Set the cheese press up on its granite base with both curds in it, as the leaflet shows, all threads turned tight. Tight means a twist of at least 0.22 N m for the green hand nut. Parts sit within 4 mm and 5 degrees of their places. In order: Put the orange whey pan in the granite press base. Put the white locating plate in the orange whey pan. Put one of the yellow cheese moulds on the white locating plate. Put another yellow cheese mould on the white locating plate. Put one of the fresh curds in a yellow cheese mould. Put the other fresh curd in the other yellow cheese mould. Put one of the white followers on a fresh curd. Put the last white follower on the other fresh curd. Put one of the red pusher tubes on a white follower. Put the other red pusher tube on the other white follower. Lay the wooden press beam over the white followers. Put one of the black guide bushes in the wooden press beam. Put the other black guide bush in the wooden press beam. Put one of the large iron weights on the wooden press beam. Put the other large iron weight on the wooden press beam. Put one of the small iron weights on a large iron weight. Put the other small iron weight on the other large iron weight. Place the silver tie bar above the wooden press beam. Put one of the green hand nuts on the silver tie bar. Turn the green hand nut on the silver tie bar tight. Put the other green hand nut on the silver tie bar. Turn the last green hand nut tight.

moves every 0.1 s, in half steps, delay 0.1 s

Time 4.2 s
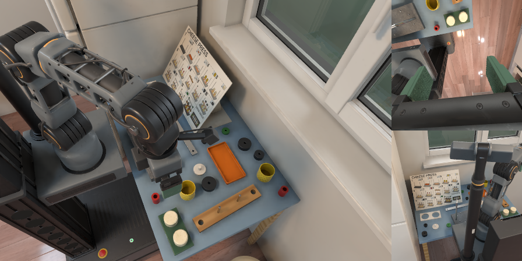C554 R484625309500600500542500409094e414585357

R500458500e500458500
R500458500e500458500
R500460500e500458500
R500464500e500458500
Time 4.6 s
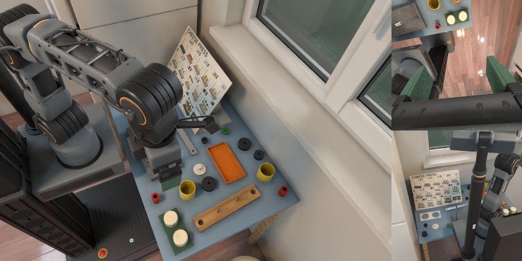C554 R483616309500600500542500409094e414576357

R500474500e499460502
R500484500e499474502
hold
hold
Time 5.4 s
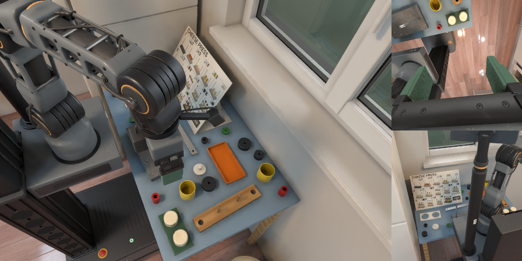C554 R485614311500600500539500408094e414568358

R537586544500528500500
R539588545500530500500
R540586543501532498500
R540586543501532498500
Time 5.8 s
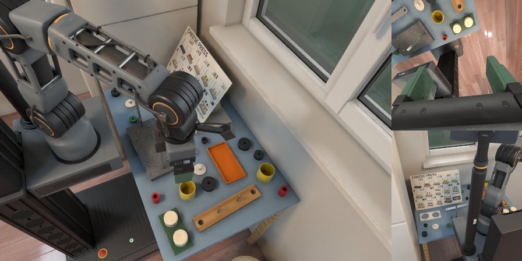C554 R494634321499600499517500401094e419569358

R541586544500534500500
R542586547500536500500
R540586546501536498500
R541584544501536498500
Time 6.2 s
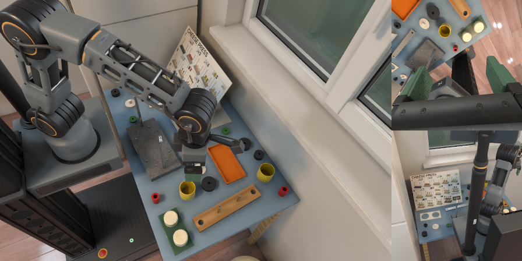C554 R501650330499600500494499400094e426571357

R541584544500536500500
R544586544500536500500
R544586544501538498500
R543584545501538498500
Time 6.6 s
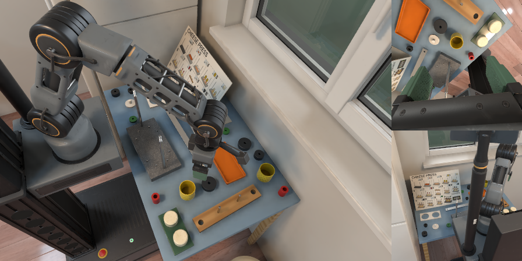C554 R510669339499600500468499405094e439576357

R543584545501536498500
R546584545501536498500
R546586545500536500500
R546586545498536499500
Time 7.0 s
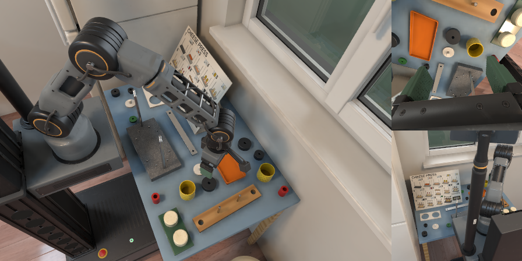C554 R521689350500600500440500420094e456589359

R544584544499534497500
R544584544501534498500
R544586544501532498500
R544586544500530500500
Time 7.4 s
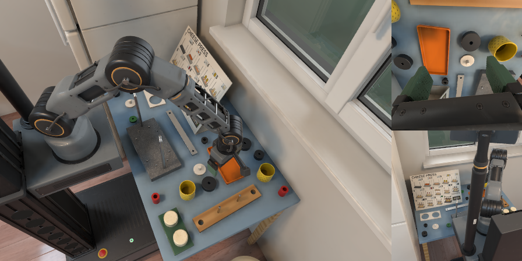C554 R529706359500600500424500435094e465599362

R545584542500528500500
R541580537501524498500
R532568529501518498500
R520548518499514497500
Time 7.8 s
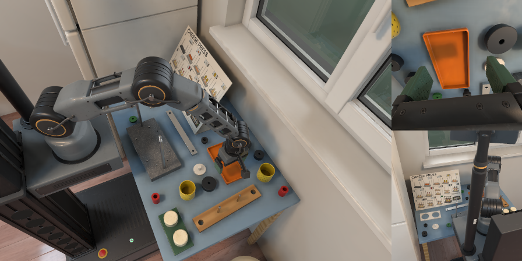C554 R537724368499600500412499453094e475616367

R511524509
hold
hold
hold
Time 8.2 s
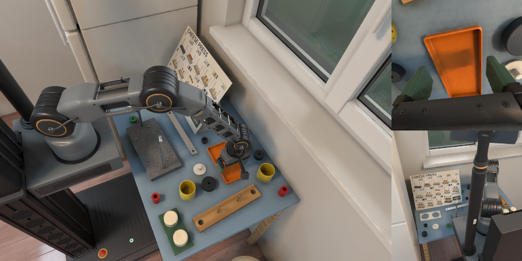C554 R540731370500600499409500458094e477623368

hold
hold
R499520497
R498538496502498501500
R497544498
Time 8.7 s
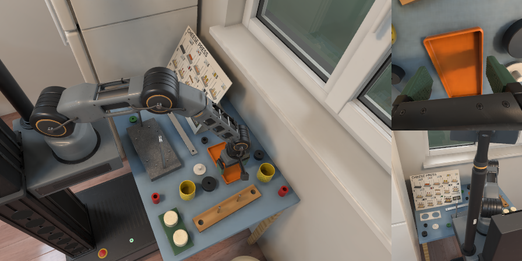C554 R540733370500600500409500458094e477624368

R500534500
R500520500
hold
hold
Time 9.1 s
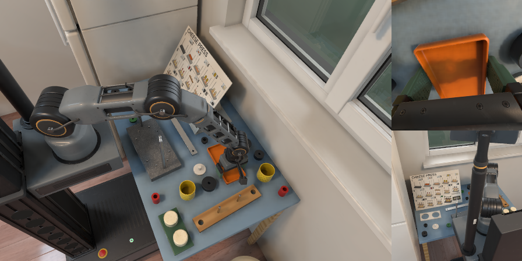C554 R540739370500600500410500457094e479630368

hold
R501498503500500500460
R499500502500500500460
R500500500500500500460
hold
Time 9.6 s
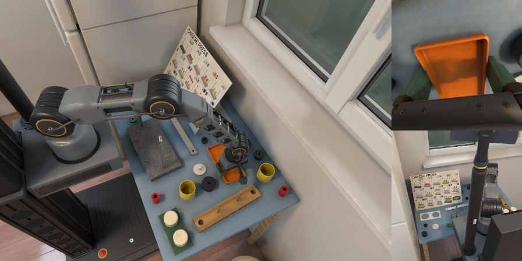C554 R539739370500600500410500457091e479630368

R500500500500500500490
R500500500500500500490
R500496500500500500490
R500480500
R495460501
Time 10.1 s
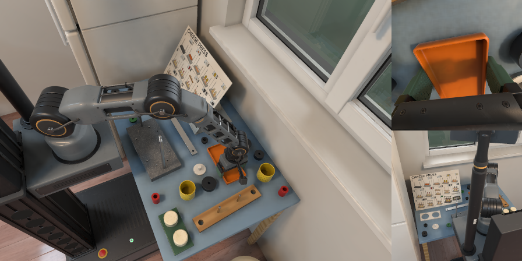C554 R540739370500600500410500457090e479629368

R474444508
R454436515500498500500
R434440522500496500500
R420448528499496502500
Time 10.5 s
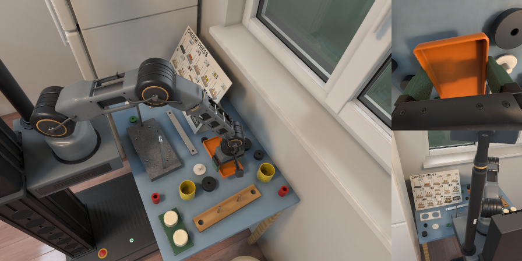C554 R533727372501600500410501456090e475617369

R412456533499496502500
R409462534500496500500
R409468535502496501500
R409470535501496503500
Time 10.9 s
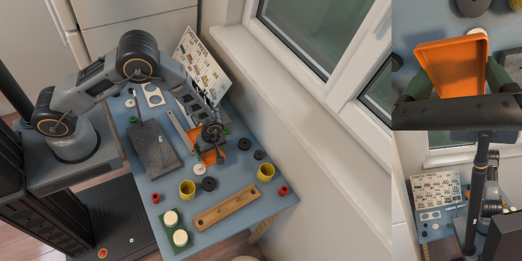C554 R512717380501600500412501453090e463597374

R416474538501496503500
R427480535
R451496525
R474508517
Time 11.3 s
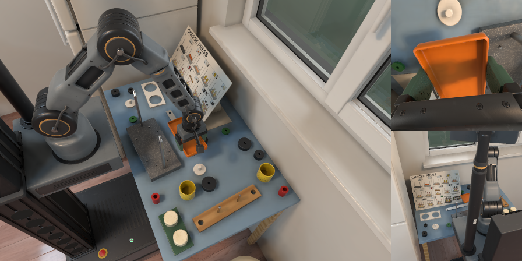C554 R498713386500600500412500452090e456590377

R492508509
hold
hold
R486496513
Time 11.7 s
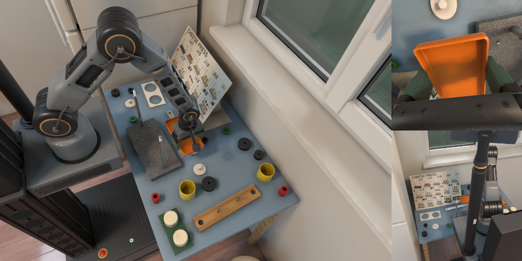C554 R496714388500600500412500452090e456589378

R470492524
R453498526500498500500
R440506521
R434512511
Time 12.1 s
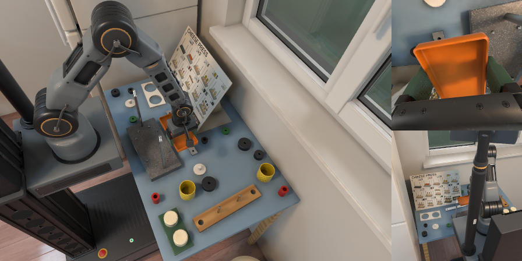C554 R487714393500600500413500451090e452587382

R433514501
R434518490500500500500
R436522482
R441526478
